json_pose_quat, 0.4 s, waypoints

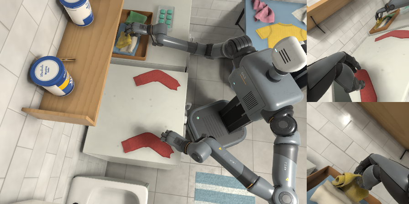R 550 -650 965, 62 -33 -71, 63 -33 70, 2, tips 13 41 121, 25 59 124, 6 62 125, -13 55 122. L 544 68 990, 14 -17 -98, -59 78 -22, 34, tips 17 -22 123, 26 -73 125, 6 -72 124, -15 -72 121. Base. Camera 692 213 2095, -11 -31 -94, -94 34 0
{"right": {"position": [0.550, -0.650, 0.965], "rotation": [0.327, 0.793, 0.476, 0.194], "gripper": 0.002, "thumb": [0.013, 0.041, 0.121], "index": [0.025, 0.059, 0.124], "middle": [0.006, 0.062, 0.125], "ring": [-0.013, 0.055, 0.122]}, "left": {"position": [0.544, 0.068, 0.990], "rotation": [0.039, -0.319, 0.941, -0.101], "gripper": 0.034, "thumb": [0.017, -0.022, 0.123], "index": [0.026, -0.073, 0.125], "middle": [0.006, -0.072, 0.124], "ring": [-0.015, -0.072, 0.121]}, "base": [0.000, 0.000, 0.000]}

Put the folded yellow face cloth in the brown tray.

{"right": {"position": [0.530, -0.641, 0.940], "rotation": [0.327, 0.793, 0.476, 0.193], "gripper": 0.000, "thumb": [0.020, 0.064, 0.111], "index": [0.024, 0.043, 0.117], "middle": [0.006, 0.050, 0.120], "ring": [-0.013, 0.054, 0.121]}, "left": {"rotation": [0.042, -0.325, 0.939, -0.106], "index": [0.026, -0.072, 0.125], "middle": [0.006, -0.073, 0.124]}, "base": [0.000, 0.000, -0.001]}
